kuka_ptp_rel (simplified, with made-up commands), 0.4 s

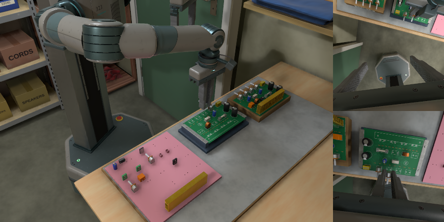R joints 106 29 -111 97 -77 76 86, 625 -141 92, 0 0 -100, -38 -93 0, 16. L joints 109 17 -82 109 -68 96 -85, 472 -2 265, 0 0 -100, 0 -100 0, 128. Torso joints 597. Base. Camera 910 -940 753, -37 67 -64, 88 47 -2

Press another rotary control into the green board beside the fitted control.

R: PTP_REL {A1 -1.29, A2 -0.02, A3 -0.56, A4 0.08, A5 -1.25, A6 -1.13, A7 0.28}
R: GRIP(0.0)
